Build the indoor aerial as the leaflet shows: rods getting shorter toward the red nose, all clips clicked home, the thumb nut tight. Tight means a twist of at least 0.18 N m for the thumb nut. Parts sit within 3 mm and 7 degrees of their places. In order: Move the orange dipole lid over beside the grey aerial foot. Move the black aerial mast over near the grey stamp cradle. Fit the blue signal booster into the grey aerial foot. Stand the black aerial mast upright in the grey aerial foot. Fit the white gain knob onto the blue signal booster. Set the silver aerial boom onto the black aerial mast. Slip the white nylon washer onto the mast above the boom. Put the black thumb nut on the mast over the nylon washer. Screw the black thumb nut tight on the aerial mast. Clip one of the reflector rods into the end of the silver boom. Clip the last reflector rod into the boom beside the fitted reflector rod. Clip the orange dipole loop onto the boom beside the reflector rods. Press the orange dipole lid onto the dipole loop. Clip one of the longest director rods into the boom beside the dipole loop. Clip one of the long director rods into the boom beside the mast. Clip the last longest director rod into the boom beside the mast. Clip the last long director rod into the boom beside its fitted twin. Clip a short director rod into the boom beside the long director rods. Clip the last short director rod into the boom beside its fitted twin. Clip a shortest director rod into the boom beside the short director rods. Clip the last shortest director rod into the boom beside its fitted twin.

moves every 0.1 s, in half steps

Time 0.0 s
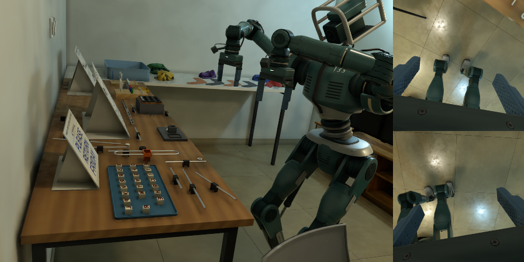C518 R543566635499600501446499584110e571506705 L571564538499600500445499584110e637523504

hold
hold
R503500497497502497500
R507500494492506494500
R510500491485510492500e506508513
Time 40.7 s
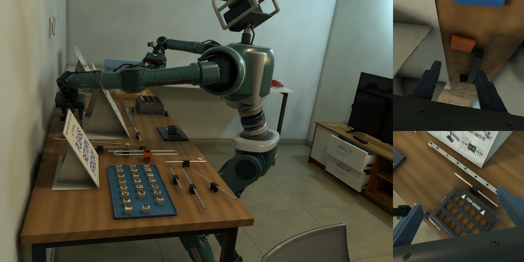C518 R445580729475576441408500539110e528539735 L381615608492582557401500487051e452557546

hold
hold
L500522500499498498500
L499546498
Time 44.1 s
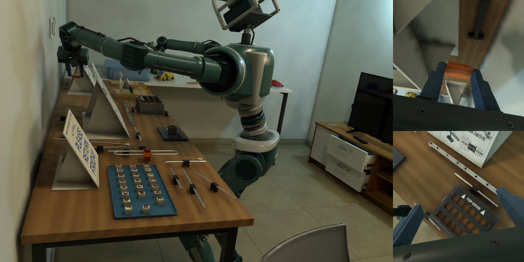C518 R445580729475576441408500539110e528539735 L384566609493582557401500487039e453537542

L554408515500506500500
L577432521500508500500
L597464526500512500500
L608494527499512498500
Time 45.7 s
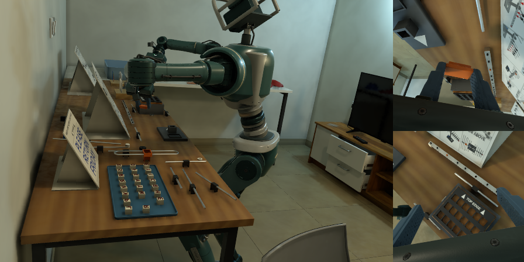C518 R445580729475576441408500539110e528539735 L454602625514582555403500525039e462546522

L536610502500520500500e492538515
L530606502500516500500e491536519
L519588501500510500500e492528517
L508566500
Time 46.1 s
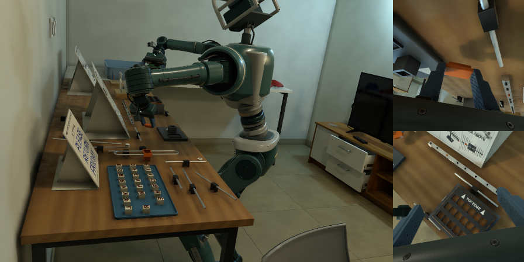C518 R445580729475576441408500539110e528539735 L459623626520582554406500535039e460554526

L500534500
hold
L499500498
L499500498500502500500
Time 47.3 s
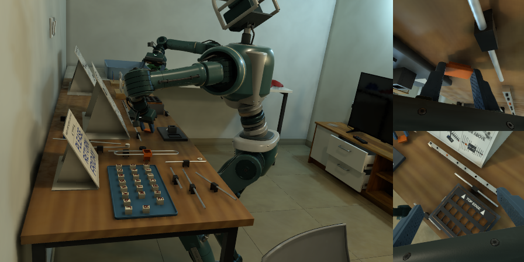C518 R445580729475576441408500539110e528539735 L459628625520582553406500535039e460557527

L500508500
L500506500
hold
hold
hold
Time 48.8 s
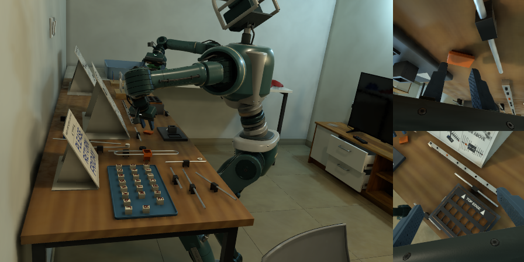C518 R445580729475576441408500539110e528539735 L459623625520582553406500535034e460555526

L500478500
hold
hold
hold
B502498500
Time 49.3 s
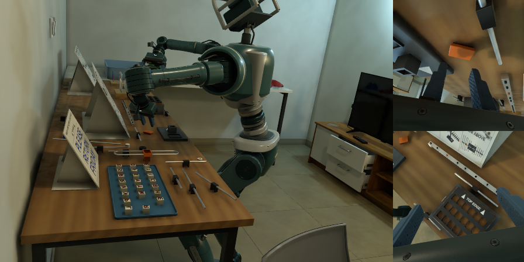C518 R445580729475576441408500539110e528539735 L459620625520582553406500535034e461554525

B506492500
B513483500
B519475500
B524471500
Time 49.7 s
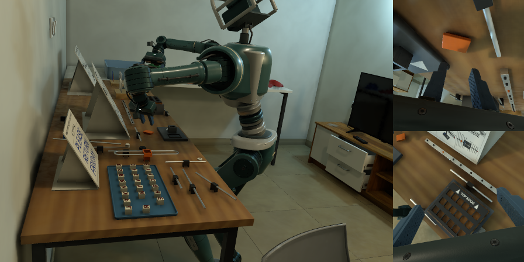C518 R443580736475576441408500539110e526539743 L457620633520582554406500535034e459554533

B525470500
B523471500
B519476500
B513484500
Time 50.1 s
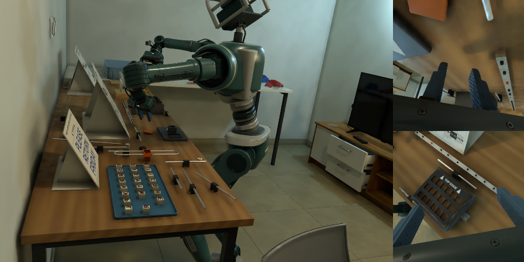C518 R439580752475576440408500539110e522539758 L453621648520582553406500535034e455554548

B506493500
hold
hold
hold
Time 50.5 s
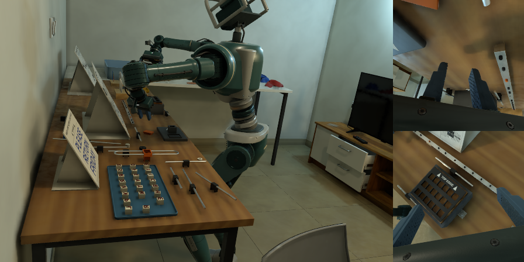C518 R438580753475576441408500539110e522539760 L452620650520582553406500535034e454554550

hold
hold
hold
L486482494502498499500
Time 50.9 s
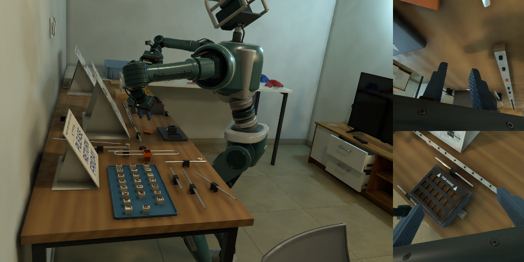C518 R438580753475576441408500539110e522539760 L452620650520582553406500535034e454554550

L471460488502494499500
L455436480502490499500
L443422477504486499500
L436414475504486499500
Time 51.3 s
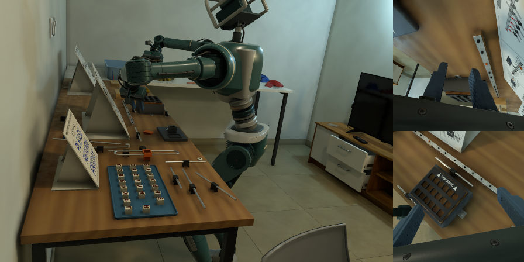C518 R438580753475576441408500539110e522539760 L442606646516580557404500527034e457550545

L436412475504486499500
L436412475506486500500
L436412473506484500500
Re500500500 L436412473504486499500e508472491
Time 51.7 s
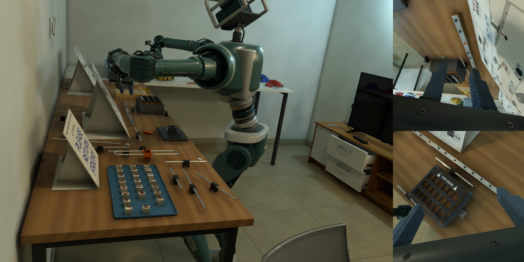C518 R438580753475576441408500539110e522539760 L429587640510578562401500517034e460546541

L436412473504486499500
L434414475506486498500
L434414474506484498500
L431416472506484500500
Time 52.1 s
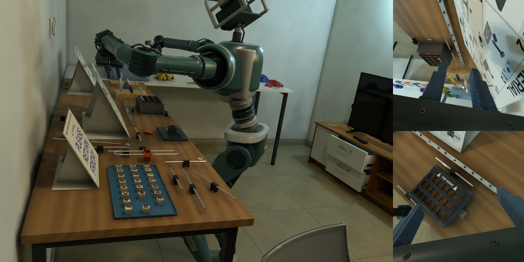C518 R438580753475576441408500539110e522539760 L417571635506576565400500508034e460541541

L429420471504484501500
L422432469506482500500
L413448465506480500500
L405474459506478500500
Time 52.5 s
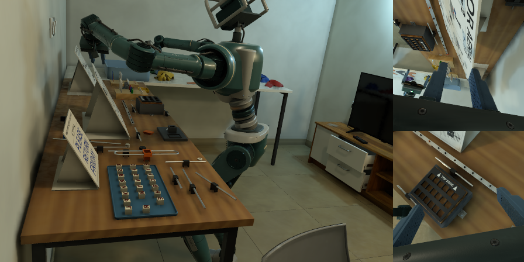C518 R438580753475576441408500539110e522539760 L401557628497573569400500495034e457538544

L400498458507476502500e487496518
L410534462507478502500e489506514
L426564468507482502500
L443588475504486501500
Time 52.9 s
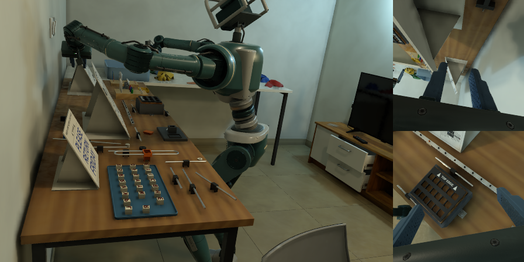C518 R438580753475576441408500539110e522539760 L383562621486569571402500481034e455539547

L456598479502490501500
L471606486502494501500
L481610491502494501500
L488612495e499538504
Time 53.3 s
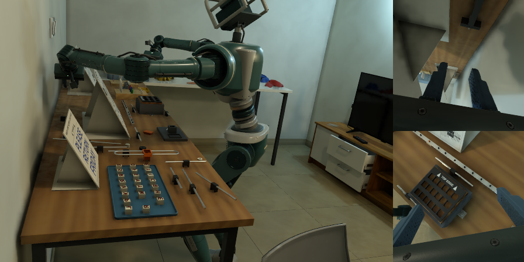C518 R438580753475576441408500539110e522539760 L375586617481567572403500475034e454548548

L491610496e495536512
L490608495500498500500e494538516
L490606495500496500500
L493586496
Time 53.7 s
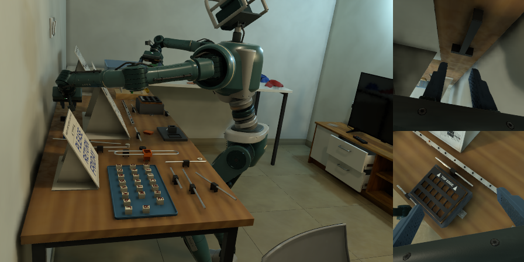C518 R438580753475576441408500539110e522539760 L373608617480567571404500473034e453556552

L495560497
L499530498
L499510498
hold
hold
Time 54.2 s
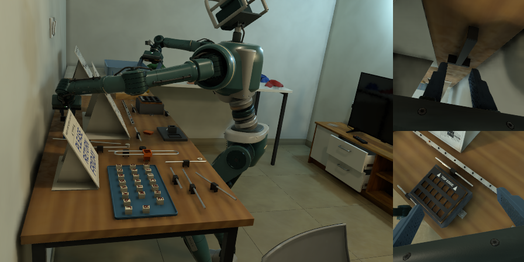C518 R438580753475576441408500539110e522539760 L372614616480567571404500473034e453560554

L493522498
L486546494
L490560495
L495554497
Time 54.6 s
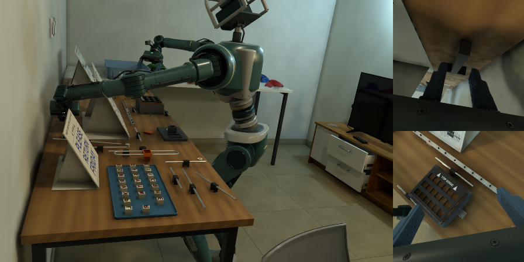C518 R438580753475576441408500539110e522539760 L370622615480567572404500473034e452565558

L499538498
L499522498
L500510500
L500504500
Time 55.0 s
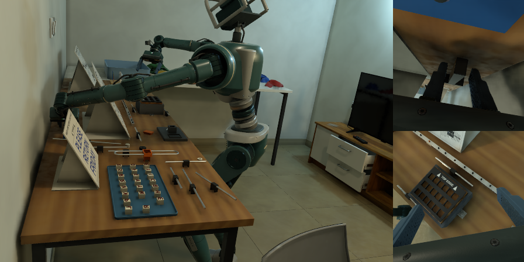C518 R438580753475576441408500539110e522539760 L370627615480567572404500473034e451568561

hold
L500500500500500500466
hold
hold
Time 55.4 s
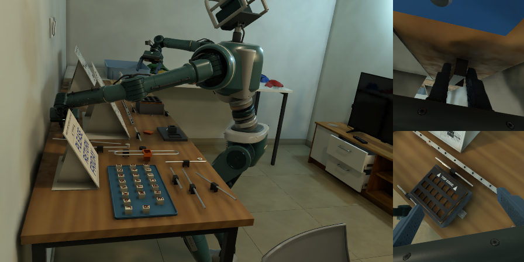C518 R438580753475576441408500539110e522539760 L370627615480567572404500473019e451568561

hold
hold
hold
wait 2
L500476500
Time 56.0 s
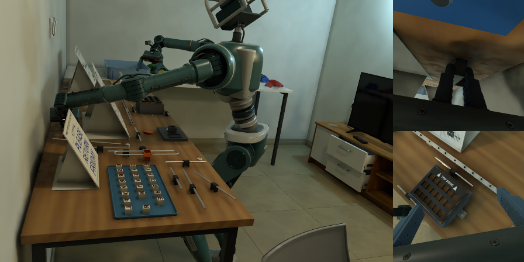C518 R438580753475576441408500539110e522539760 L370627615480567572404500473015e451568561

L500448500
L503416503e503452466
L506398507500502500500e506444465
L511386509e508444464
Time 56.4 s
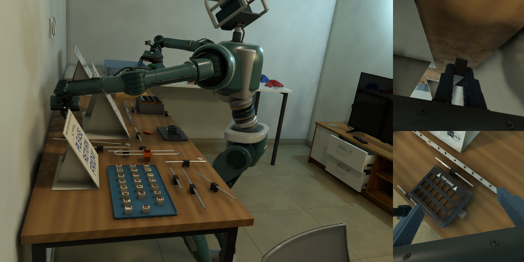C518 R438580753475576441408500539110e522539760 L371612616480567571404500473015e452559555

L513386509502504499500e507450473
L514388511
L514388511502504499500
L515386510
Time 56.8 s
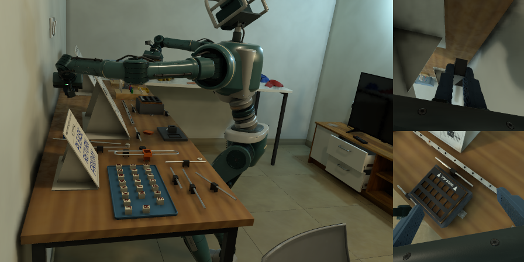C518 R438580753475576441408500539110e522539760 L374589618482567572403500475015e453550550

L514386511500504500500
L514388511
L517390514501504502500e501458502
L531398520501506502500e505458496
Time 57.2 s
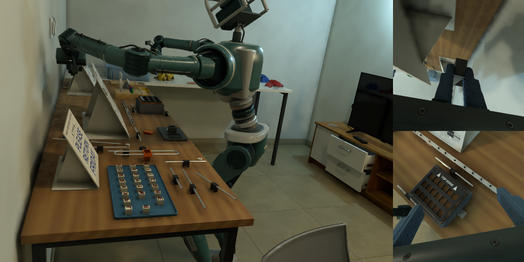C518 R438580753475576441408500539110e522539760 L377565620483567572403500477015e454541549

L549414532502510499500
L570446546502514499500
L585480556500516500500
L592512558500518500500
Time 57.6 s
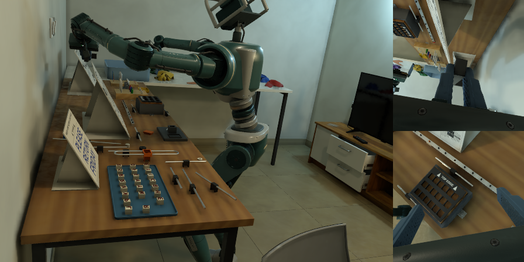C518 R438580753475576441408500539110e522539760 L389553627488567573401500485015e456537547

L592532557500518500500
L584554552502516499500
L577566550502514499500e509516487
L574574547499514498500e503514495
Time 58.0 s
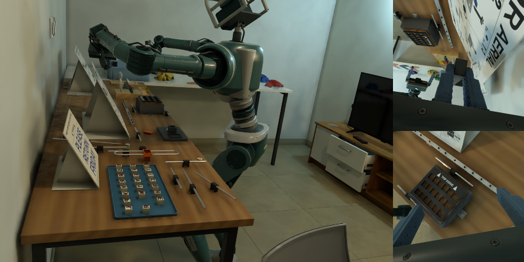C518 R438580753475576441408500539110e522539760 L409564640498567574400499497015e458541543

L571576544500514500500e503518495
L568582540500514500500e498524501
L566584539502512499500e495524506
L564584542500512500500
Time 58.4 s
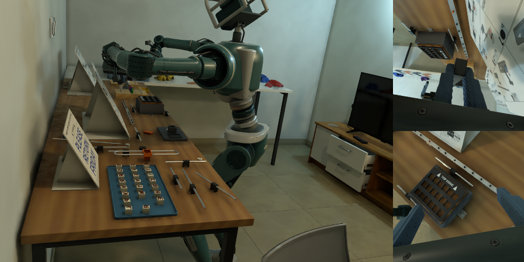C518 R438580753475576441408500539110e522539760 L423581649505568574400500507015e458545543

L564584542500512500500
L566584539500512500500
L566584539502512499500
L564582540502512499500
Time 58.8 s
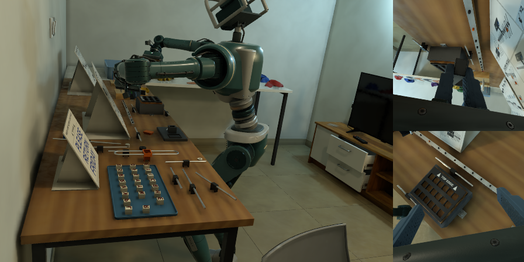C518 R438580753475576441408500539110e522539760 L437599657511568573401500515015e455551547

L564584540500512500500e481528535
L561584538500512500500e480528539
L556584534500510500500
L535574521500506500500
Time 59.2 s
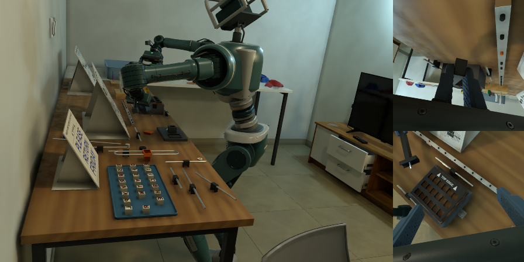C518 R438580753475576441408500539110e522539760 L449617665517568572403500523015e451557555

L517556510500504500500
L505530503
L500510500
hold
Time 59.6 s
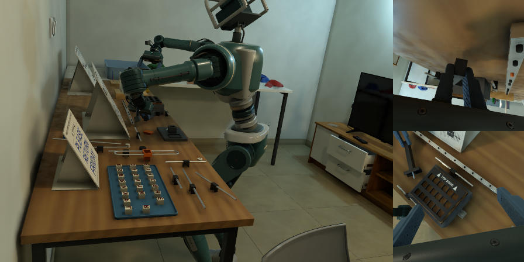C518 R438580753475576441408500539110e522539760 L451624666518568571403500525015e451561558

hold
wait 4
L498506501
L498512501
L500514500
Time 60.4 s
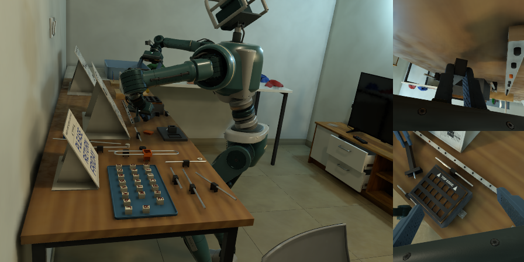C518 R438580753475576441408500539110e522539760 L451626666518568571403500525015e451562558

L500510500
L502508499
hold
L500502500
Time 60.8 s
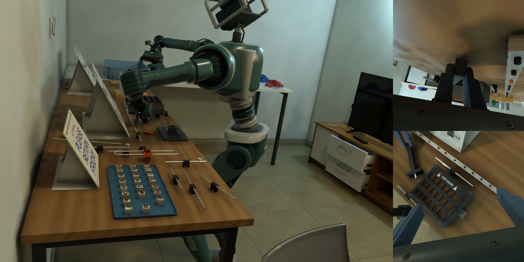C518 R438580753475576441408500539110e522539760 L451627666518568571403500525015e451563558

hold
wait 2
L500500500500500500510
L500500500500500500509
hold
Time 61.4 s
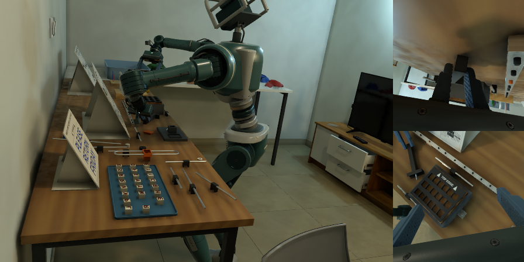C518 R438580753475576441408500539110e522539760 L451628666518568571403500525024e451563558

hold
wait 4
L502502499
hold
hold
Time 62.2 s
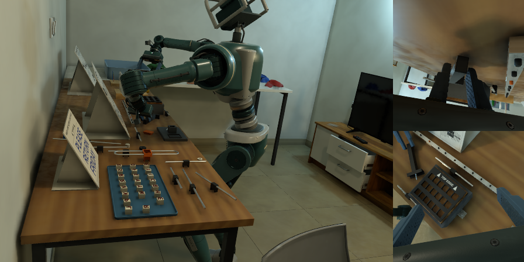C518 R438580753475576441408500539110e522539760 L451628666518568571403500525024e451563558

hold
L500476500
L497450497499502502540
L487438483496514507540
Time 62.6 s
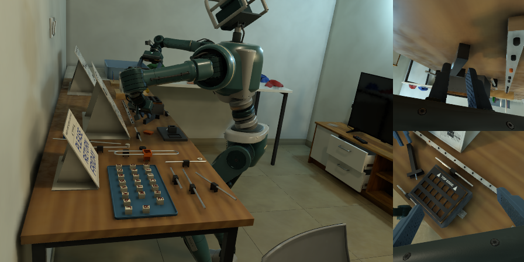C518 R438580753475576441408500539110e522539760 L451621666518569570404498527029e451561557

L478442469493526510540
L474446460491532513534
L473450456490534515500
L471452457490536517500e500466492
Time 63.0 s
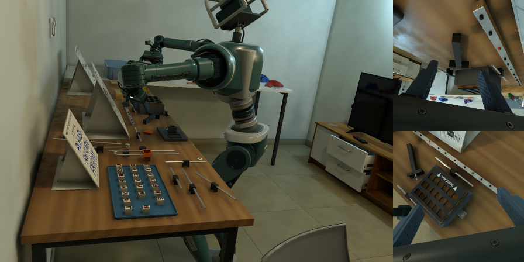C518 R438580753475576441408500539110e522539760 L446611658526574562411493546060e452555554

L469454457490536517500
L468454455490536515500
L470454455490536515500
L468452455490534515500
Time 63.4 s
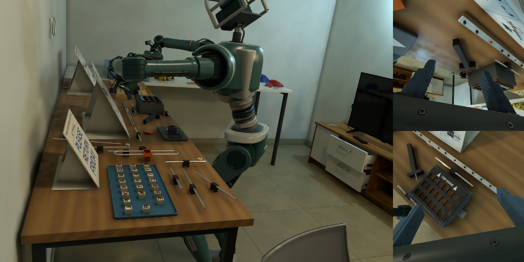C518 R438580753475576441408500539110e522539760 L439600648532582548430486570067e451549553

L468454455490534515500
L469454457490536515500
L469454457489536518500
L468452455489534518500
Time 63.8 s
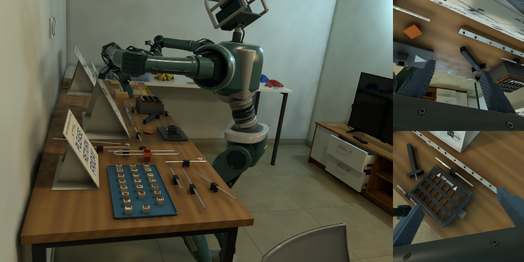C518 R438580753475576441408500539110e522539760 L432589638532589533452485586067e451544554

L468452455490534515500
L466452456490536515500
L466452456490536515500
L466452456490534515500e498468509
